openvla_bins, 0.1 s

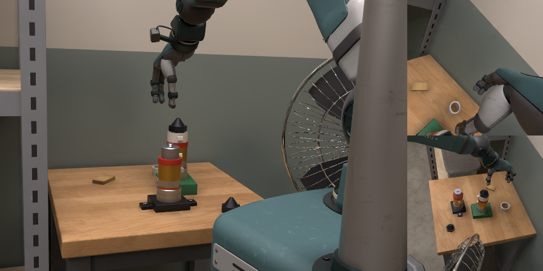R -90 -82 1143, -5 98 18, -44 -18 88, 74, tips 16 2 124, 21 91 126, 4 92 125. Camera 334, 5 -98 -19

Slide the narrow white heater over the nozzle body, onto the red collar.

125 140 141 127 131 128 196 128 128 128 128 128 128 128 128 128
